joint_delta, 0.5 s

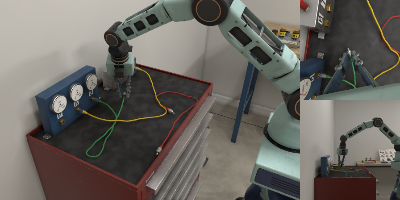R joints -17 45 -20 79 1 53 67, 645 -18 52, 11 -23 -97, -90 -43 0, 13. Torso joints 426. Base. Camera 100 759 646, 40 -73 -55, -88 -48 0

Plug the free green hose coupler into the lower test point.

R573449563539474452267487 B500500500
